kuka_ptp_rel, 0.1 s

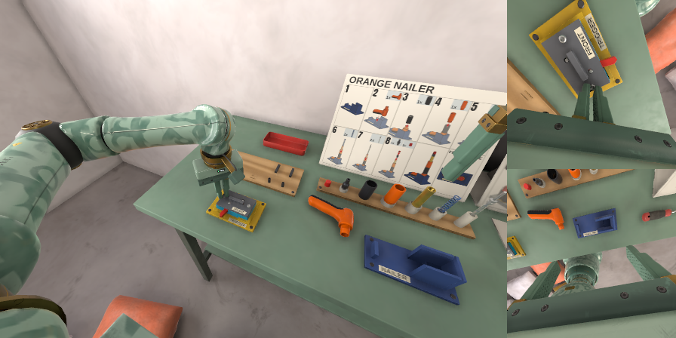R joints 131 43 -87 104 -115 134 -165, 469 -200 279, -1 -1 -100, 0 -100 1, 110. L joints 90 55 -79 117 121 -115 -33, 468 243 47, -1 1 -100, -73 68 1, 7. Torso joints 211. Base. Head 24 43. Camera 200 33 449, 67 29 -69, 40 -92 0

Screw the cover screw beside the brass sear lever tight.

L: PTP_REL {A1 -1.25, A2 -0.50, A3 1.54, A4 -0.12, A5 0.18, A6 -1.37, A7 -10.98}
L: GRIP(4.9)
